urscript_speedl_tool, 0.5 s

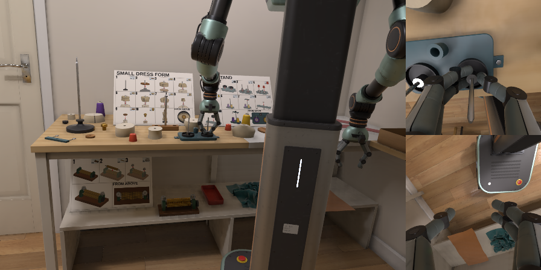R 585 384 1082, 0 100 0, -99 0 12, 59, tips 0 -39 145, 12 38 146, -12 38 146. L 44 354 1341, 0 100 0, 100 0 8, 7, tips 0 13 145, 12 -9 146, -12 -13 146. Base. Camera 1151, 2 27 96, 100 -6 0

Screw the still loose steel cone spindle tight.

speedl(in_tool([0.000, 0.000, 0.000, 0.00, 0.00, 0.00]), a=5) # right
rq_move(134) # right
set_thumb([0.000, 0.000, 0.000]) # right
set_index([0.000, 0.000, 0.000]) # right
set_middle([0.000, 0.000, 0.000]) # right
speedl(in_tool([-0.004, -0.003, 0.000, -0.01, 0.00, 2.12]), a=5) # left
rq_move(255) # left
set_thumb([0.000, 0.000, 0.000]) # left
set_index([0.000, 0.000, 0.000]) # left
set_middle([0.000, 0.002, -0.002]) # left
set_base([0.000, 0.000, 0.000])
